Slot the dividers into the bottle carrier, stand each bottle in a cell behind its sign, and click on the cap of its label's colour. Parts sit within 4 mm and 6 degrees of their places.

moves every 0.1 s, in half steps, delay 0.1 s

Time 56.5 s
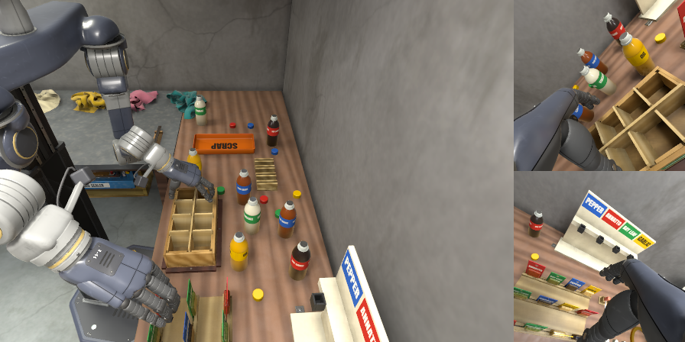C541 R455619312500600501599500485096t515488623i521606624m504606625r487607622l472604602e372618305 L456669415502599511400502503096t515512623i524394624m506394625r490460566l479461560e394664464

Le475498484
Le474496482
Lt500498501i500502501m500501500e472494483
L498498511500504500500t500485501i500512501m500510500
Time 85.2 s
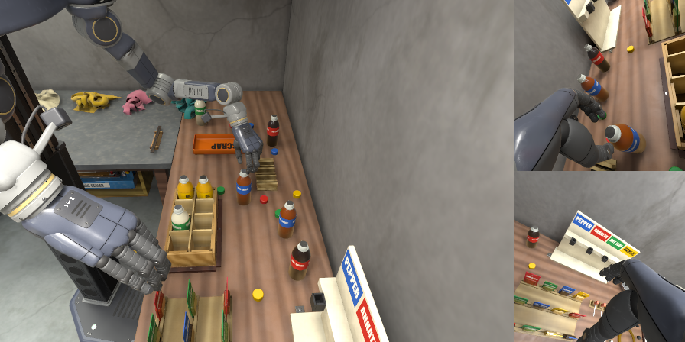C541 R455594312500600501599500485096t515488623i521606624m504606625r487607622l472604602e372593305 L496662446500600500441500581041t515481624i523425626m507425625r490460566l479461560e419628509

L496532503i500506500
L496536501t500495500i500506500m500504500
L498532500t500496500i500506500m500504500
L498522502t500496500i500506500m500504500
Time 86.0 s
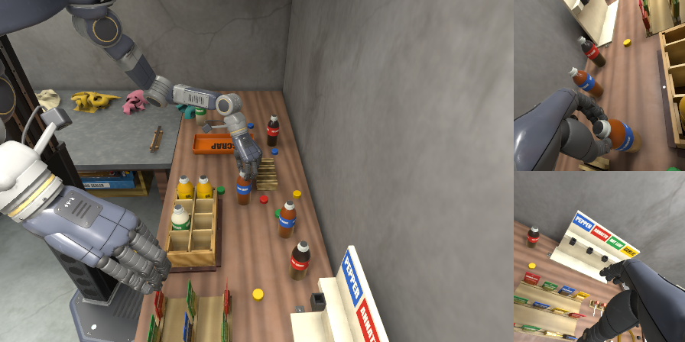C541 R455594312500600501599500485096t515488623i521606624m504606625r487607622l472604602e372593305 L496672446500600500441500581024t515473625i524435626m506434626r490460566l479461560e417630508

Lt501494499i500504499m500502499
Lt501487498i499506499m500503499r500500498l500500498
Lt502485497i499506498m500503498r500500497l501500497
Lt501486497i499507498m500504498
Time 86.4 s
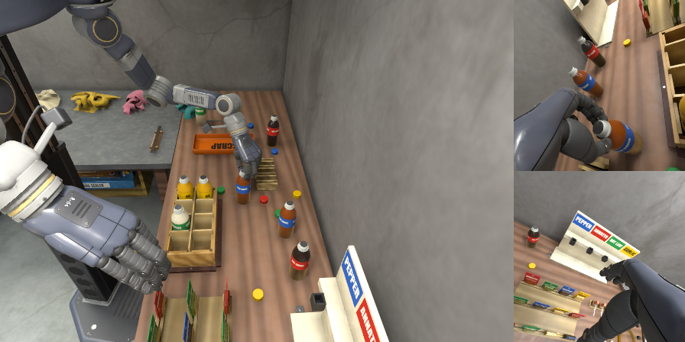C541 R455594312500600501599500485096t515488623i521606624m504606625r487607622l472604602e372593305 L496672446500600500441500581022t515473624i524436626m507436625r490460565l479461558e417630508

Lt502486497i499508498m499505498r500500497l501499497
Lt502484496i499509497m499506498r500500497
L498500500t502485496r500500497l500500498
L497488496i498510497m500505498r500499497l500500498
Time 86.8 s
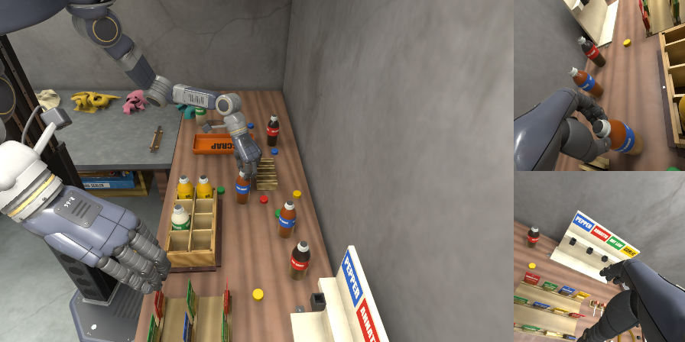C541 R455594312500600501599500485096t515488623i521606624m504606625r487607622l472604602e372593305 L496672446500600500441500581021t514472624i524436626m506436625r490460561l479460555e417630508

L497474486500498498500l500500498
L497460462r500499497l500499498
L494452436500498498500
L492452416500496498500
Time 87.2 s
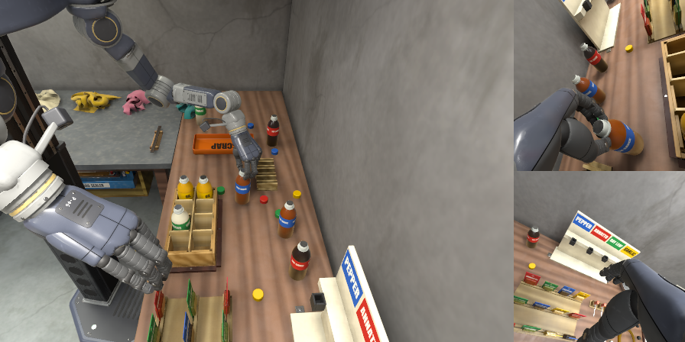C541 R456594312500600501599500485096t515488623i521606624m504606625r487607622l472604602e372593305 L496666440501600500440500580020t514471624i524436626m506437624r490459558l478460553e419629507

L491456408500496498500r500499499l500499499
L488460405500496498500e555482469
L485458407499496496500e554480463
L473458411499496496500m500504499r500499499e545484459
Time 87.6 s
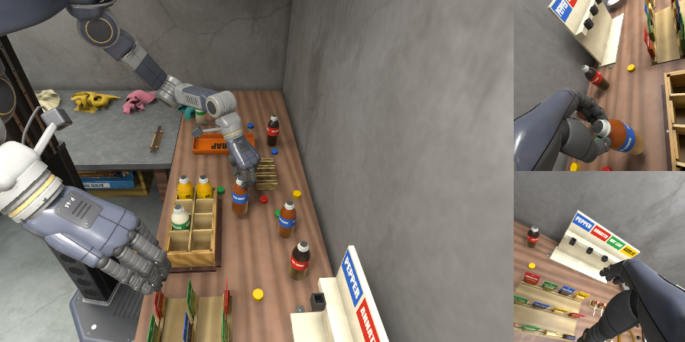C541 R456594312500600501599500485096t515488623i521606624m504606625r487607622l472604602e372593305 L494657420502600501438501578020t514471624i524436626m506437624r490458557l478459551e430626501

L460456416500496498500e537486457
L445456425500496498500e529490458
L433456435499496496500e519494460
L423458447497496496500e511498463
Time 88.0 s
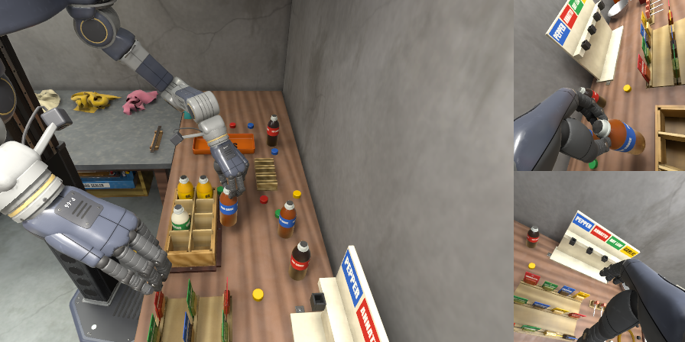C541 R456594312500600501599500485096t515488623i521606624m504606625r487607622l472604602e372593305 L484648402504600501435502576020t514471624i524436626m506437625r490457556l478459551e438623491

L415460457498496498500e508498464
L408464464500496498500e505500462
L407468469500496498500e504500458
L409480470500496498500e501502459
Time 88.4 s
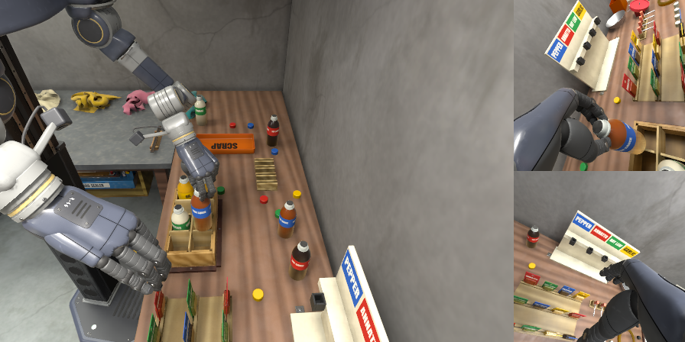C541 R455594312500600501599500485096t515488623i521606624m504606625r487607622l472604602e372593305 L466640392506600500433504574020t514471624i524436626m506437625r490457556l478459551e439623483

L418492475e497502462
L444508482500498500500
L470520493500498500500
L488516500
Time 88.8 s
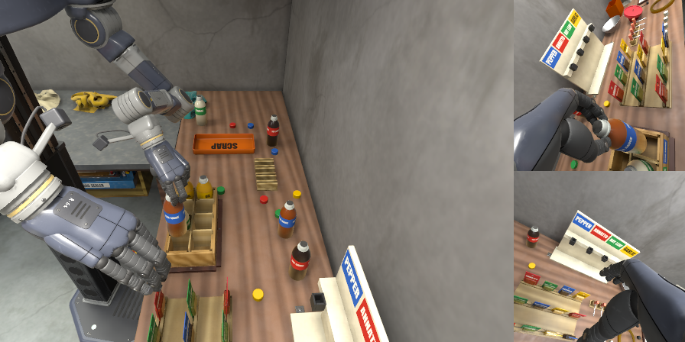C541 R455594312500600501599500485096t515488623i521606624m504606625r487607622l472604602e372593305 L451640386507600500431505573020t514471624i524436626m506437625r490457556l478459551e438624476

hold
hold
hold
L498510502
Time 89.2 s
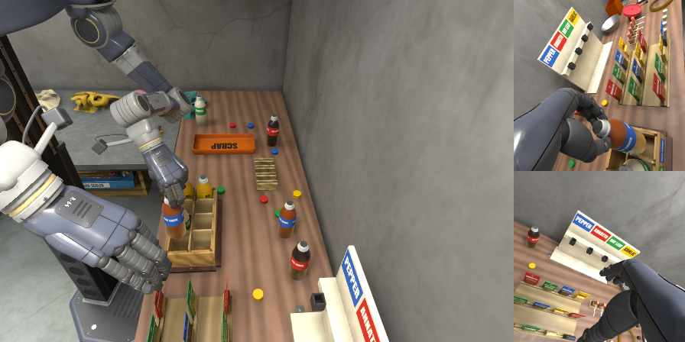C541 R456594312500600501599500485096t515488623i521606624m504606625r487607622l472604602e372593305 L450641386507600500431505573020t514471624i524436626m506437625r490457556l478459551e437625476

L497522505498500500500
L497528505
L497532505
L497534505
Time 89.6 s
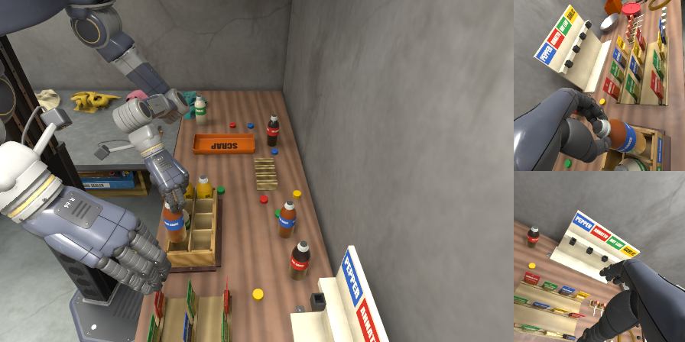C541 R455594312500600501599500485096t515488623i521606624m504606625r487607622l472604602e372593305 L450647387507600500431505572020t514471624i524436626m506437625r490457556l478459551e434627478

L496536503
L498546502e480510514
L498558502e477512517
L496562503e472514515
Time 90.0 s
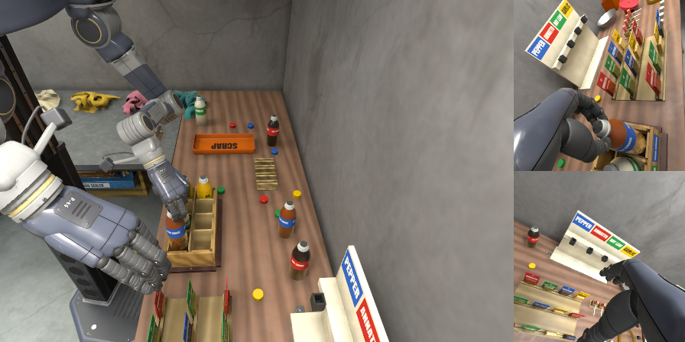C541 R455594312500600501599500485096t515488623i521606624m504606625r487607622l472604602e372593305 L450657387507600500431505572020t514471624i524436626m506437625r490457556l478459551e429630481

L496558503t502489497i499508498m500503499e474514513
L497544505t501496499i500503499m500501499e481508508
L497528505t500501500i500499500m500499500
L498512502t500502500i500498500m500498500
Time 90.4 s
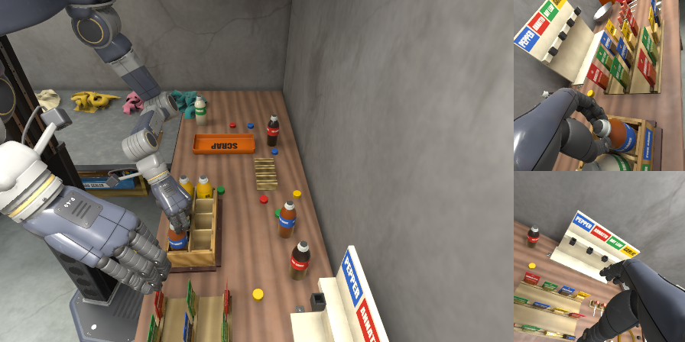C541 R455594312500600501599500485096t515488623i521606624m504606625r487607622l472604602e372593305 L450668387507600500431505572021t514472624i524435626m506437625r490457556l478459551e424633484

L498504502t500503500i499497500m500496500
Lt500504500i500496500m500496500
Lt501508500i500492499m500493500r500500503l500501501
Lt501505500i500495499m500494500r500501504l501502505
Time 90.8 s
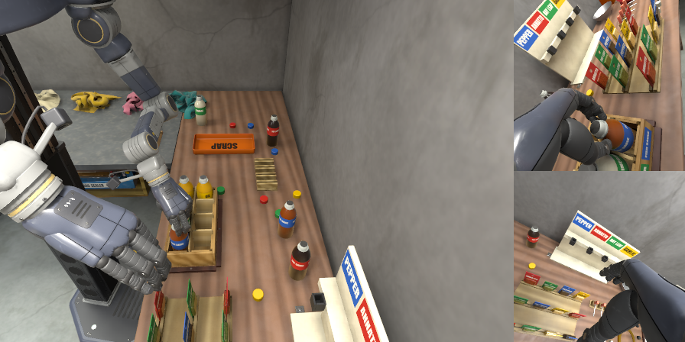C541 R455594312500600501599500485096t515488623i521606624m504606625r487607622l472604602e372593305 L450670387507600499431505572030t514476624i524431626m506432625r490457556l478459551e423633484

Lt501502500r500502507l500501504
Lt500494500i500504500m500504500r500502507l501501506
L500498502500498502500m500504500
L502498502499494506500t500495500i500504500m500504500r500500503
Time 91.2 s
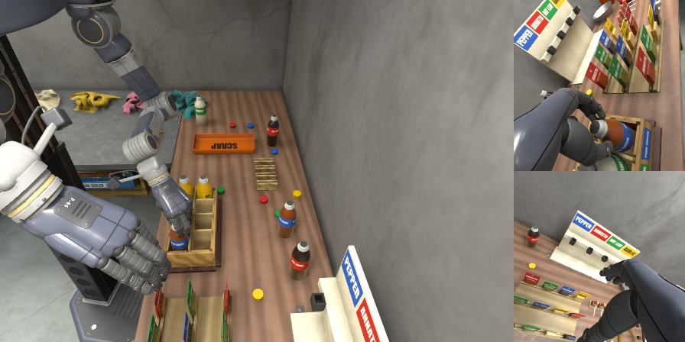C541 R455594312500600501599500485096t515488623i521606624m504606625r487607622l472604602e372593305 L450670387507600500431505572032t515477624i524429625m506430625r490460564l479461558e423633484

L505498503500494510500t500496500i500504500m501504500l500500501
L505498503502494510500t500499500i500504500m501504500
Lt500501500i500504500m500499500
Li500504500
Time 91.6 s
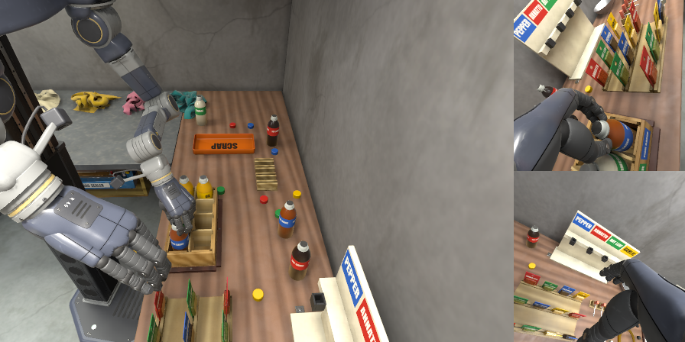C541 R455594312500600501599500485096t515488623i521606624m504606625r487607622l472604602e372593305 L451669387500600500428500569026t515474625i524434625m507433625r490460566l479461559e425632483

Li500504500
Lt500495499i499500500m500502500
Lt501490498i499501499m500504499r500500498l500500499
L498500502t501491498r500500497l501500497
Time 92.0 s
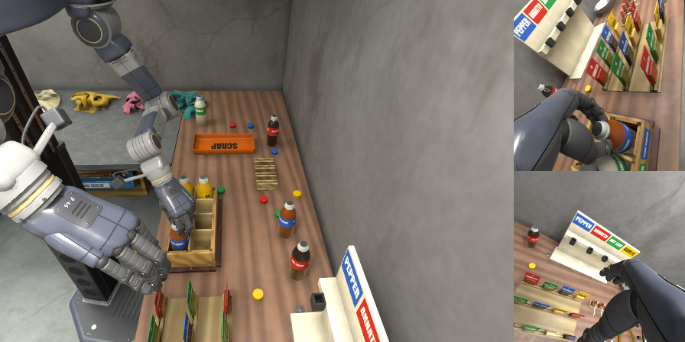C541 R455594312500600501599500485096t515488623i521606624m504606625r487607622l472604602e372593305 L451669387500600500428500569025t515474624i524435625m506433625r490460566l479461559e425632483

Lt501494499i500504499
Lm500503499r500500497l501500497
Lr500500497
Lt501494499r500500497l500499498
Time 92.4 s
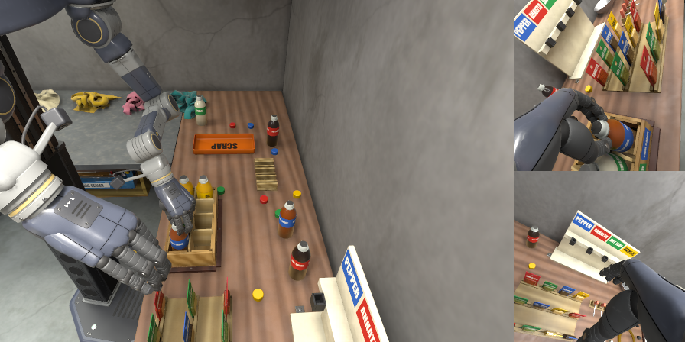C541 R455594312500600501599500485096t515488623i521606624m504606625r487607622l472604602e372593305 L451669387500600500428500569023t515473624i524435625m506434624r490460562l479461556e425632483

L496496501499500496500r500499498
L496494501499500492500t501493499m500502500l500499499
L494492499501500492500t501492499i499504499m500502500r499499499
L494490499501500492500t501491498i499506499m500503499r499499498l500499499
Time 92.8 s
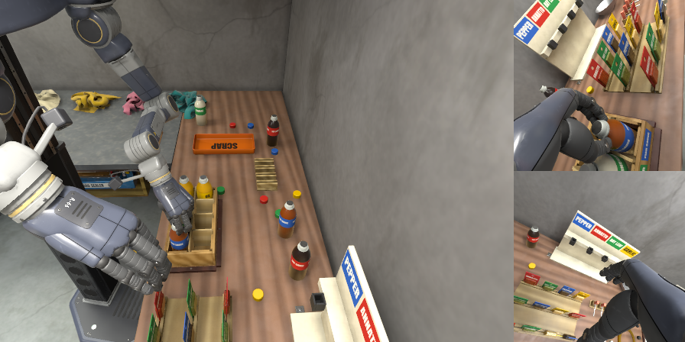C541 R456594312500600501599500485096t515488623i521606624m504606625r487607622l472604602e372593305 L450669387504600500428502569022t515472624i524435625m506435625r491459560l479460554e424633483

L496490499t501490498i499507499m500505499l500499498
L498494502500500498500i499507498r500499498
Lt501489497i499508498m500505498r500499498
L498496502t501487497m500505498l500500499
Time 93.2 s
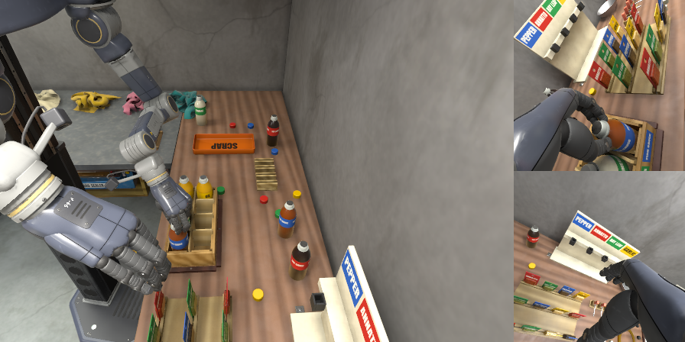C541 R455594312500600501599500485096t515488623i521606624m504606625r487607622l472604602e372593305 L450668386507600501428504569021t515472625i524436626m506435625r490458558l478459552e424633482

Lt501485496i498508498m500506498
Lr500499499
L494502503500500498500
L490508502502500498500t501489497i499506498m500505498
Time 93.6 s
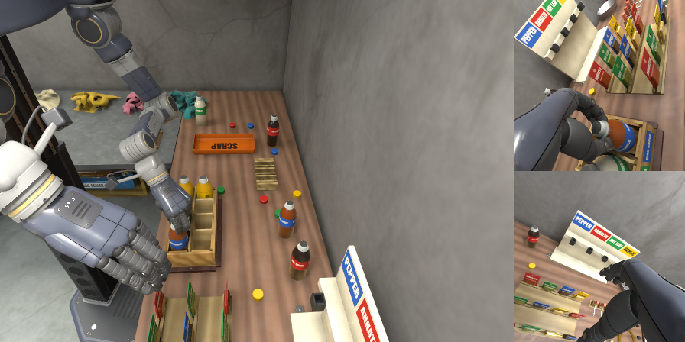C541 R456594312500600501599500485096t515488623i521606624m504606625r487607622l472604602e372593305 L450668386507600501428505569021t515472624i524436626m506435625r490457556l478459551e424633482

L492510501t500496499i500502499m500502499
L496506503t500501500i500499500m500499500r500501500
L498506502t500502500i500498500m500497500
L498506502t500503500i500496500m500496500
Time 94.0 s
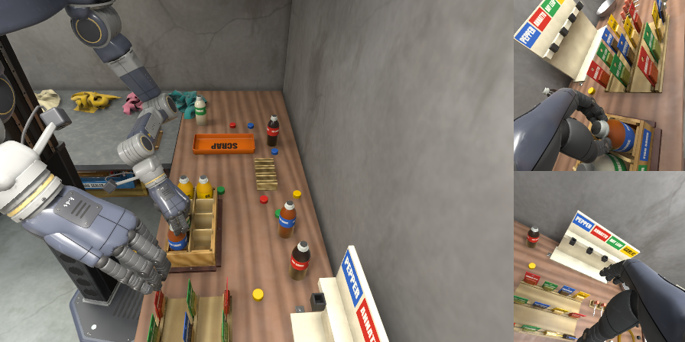C541 R455594312500600501599500485096t515488623i521606624m504606625r487607622l472604602e372593305 L449669386508600501428505569023t514473624i524435626m507434625r490457556l478459551e423633482

Lt500504500i500495500m500496500
Lt501507500i500492500m500494500r500501504l500500503
Lt501507500m500496500l500501503
Lt501504500i500497500r500503504l501503504
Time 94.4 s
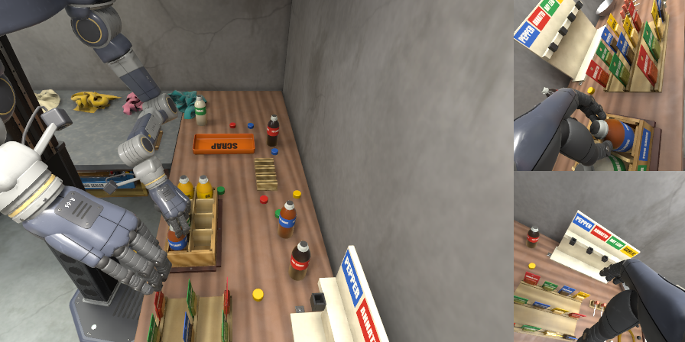C541 R456594312500600501599500485096t515488623i521606624m504606625r487607622l472604602e372593305 L449670386508600502428504569036t515479624i524428626m507428625r490459559l478459553e423633482

L498496502t501500500r500501505l501502504
L498484502t500498500l501501504
L501470504r500499503
L518458509500498500500r500500502
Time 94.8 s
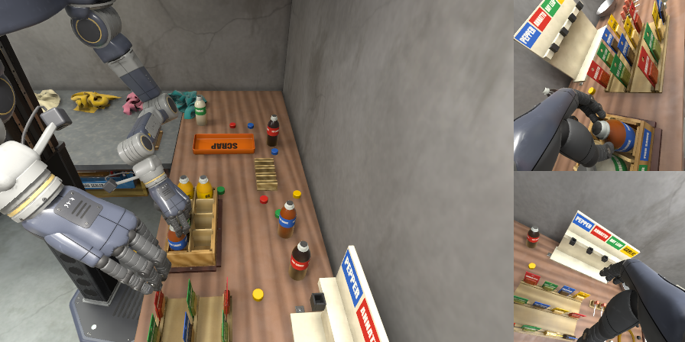C541 R455594312500600501599500485096t515488623i521606624m504606625r487607622l472604602e372593305 L449668386508600502428504569038t515480624i524426626m507427625r490460564l479461558e424633482

L541454515t500502500i500498500m500497500l500500501e533484502
L567466522498496502500e535480512
L589486528498494502500e530482517
L598496533498494502500e528482517
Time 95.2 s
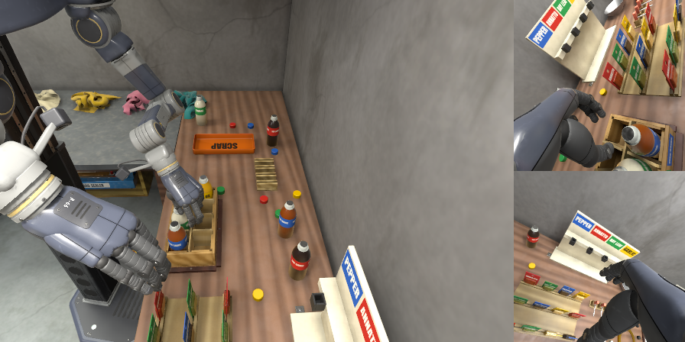C541 R455594312500600501599500485096t515488623i521606624m504606625r487607622l472604602e372593305 L461660389507600501426504567041t515481624i524425626m507425625r490460566l479461559e429630483

L596500533498494502500e529482515
L595500531498494502500e528480511
L595502531500494502500e530476509
L595502531500494502500e532474506
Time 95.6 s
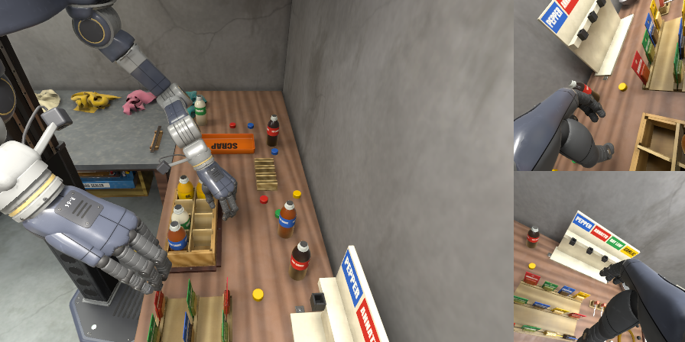C541 R456594312500600501599500485096t515488623i521606624m504606625r487607622l472604602e372593305 L482661396504600501423503564042t515481624i524425626m507424625r490460566l479461559e435626486

L595502531498494502500e533474504
L595502531498494502500e535472500
L596502533498494500500e534468496
L593502531498494500500e535466489
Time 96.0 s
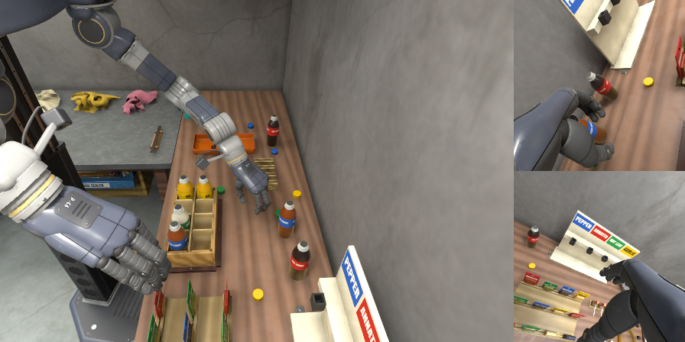C541 R456594312500600501599500485096t515488623i521606624m504606625r487607622l472604602e372593305 L504662402502600501420501561042t515482624i524425626m507424625r490460566l479461559e443620487

L593502531498494502500e536464483
L589502528500494502500e534464477
L580500526500494500500e532464476
L559500520
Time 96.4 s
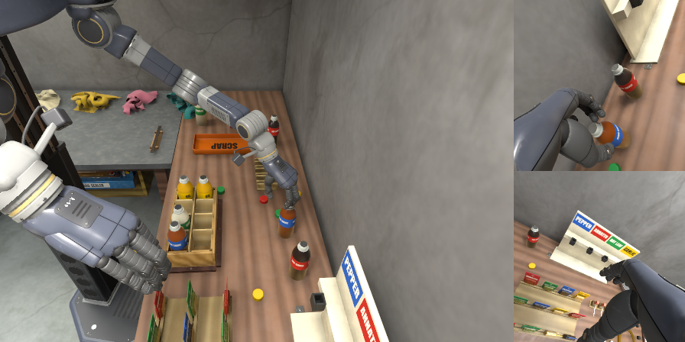C541 R455594312500600501599500485096t515488623i521606624m504606625r487607622l472604602e372593305 L524662408500600501418500557042t515482624i524425626m507424625r490460566l479461559e450612483

L537498515498498500500
L516500509
hold
hold
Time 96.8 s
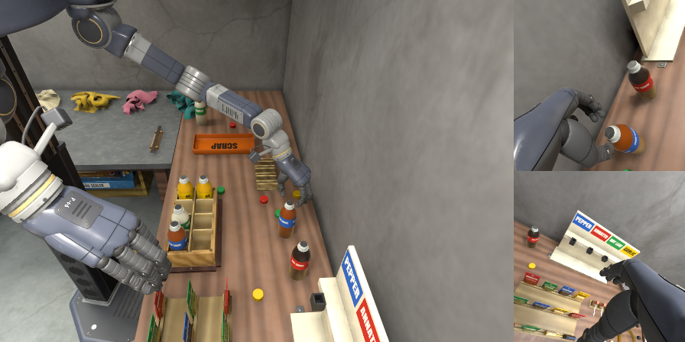C541 R456594312500600501599500485096t515488623i521606624m504606625r487607622l472604602e372593305 L532663410499600500417500556042t515482624i524425626m507424625r490460566l479461559e454608480

hold
L496508503
L496520503t500495500i500505500m500504500
L496532503t500494500m500505500
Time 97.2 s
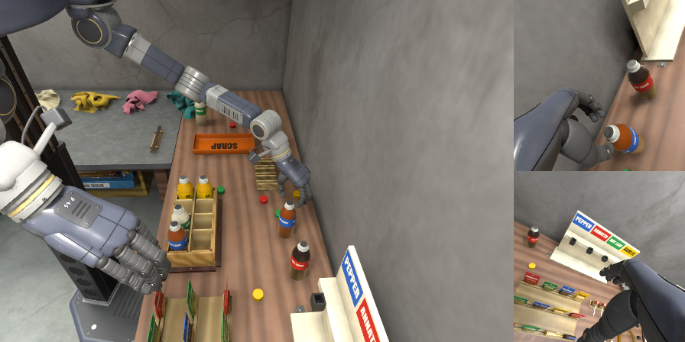C541 R455594312500600501599500485096t515488623i521606624m504606625r487607622l472604602e372593305 L532664410500600500417500556042t515481624i524425626m507424625r490460566l479461559e454608480

L498536502i500506500m500505500
L498530502t500496500i500506500m500505500
L498520502t500496500i500506500m500505500
L496510503t500501500i500506500m500505500
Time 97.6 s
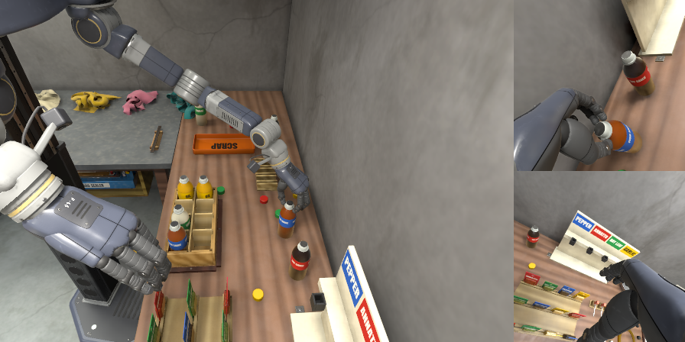C541 R455594312500600501599500485096t515488623i521606624m504606625r487607622l472604602e372593305 L532671410500600500417500556028t515475624i524433626m507431625r490460566l479461559e453610478

Li500506500m500505500
Li499500500m500505500
Lm500505500
Lt500495499i500503499m500501499
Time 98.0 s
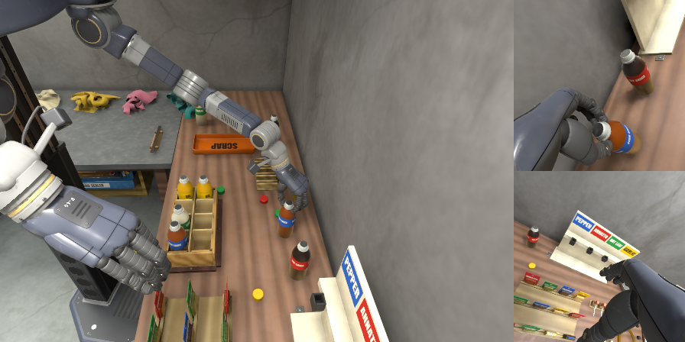C541 R455594312500600501599500485096t515488623i521606624m504606625r487607622l472604602e372593305 L532672410500600500417500556025t515477625i524437626m507437626r490460566l479461559e452610477

Lt501490498i500507498m500502498r500500499l500499499
Lm499502498r500500497l501499498
Lt501490498i499505499m499504499l501500497
Lt501489498i499505499r500500497l501500497
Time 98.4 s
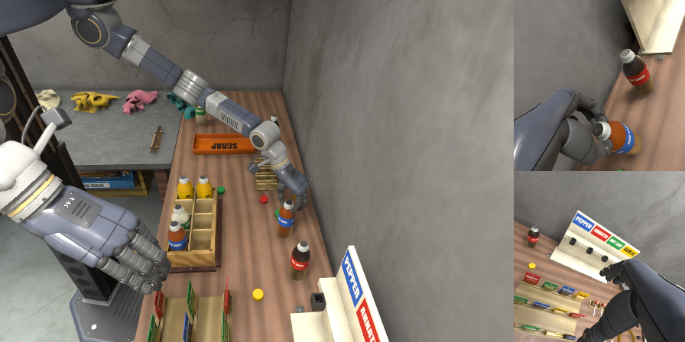C541 R455594312500600501599500485096t515488623i521606624m504606625r487607622l472604602e372593305 L532672411500600500417500556023t515476624i524438625m506438624r490460564l479460558e452610477

Lt501488498i499506499m500504499r500500497
L498498502t501487497i499507498m500505498r500500497l500500498
L494486501t501487497i498508497r500500497l500500498
L487468498500500498500t501486497i498509497l500500498
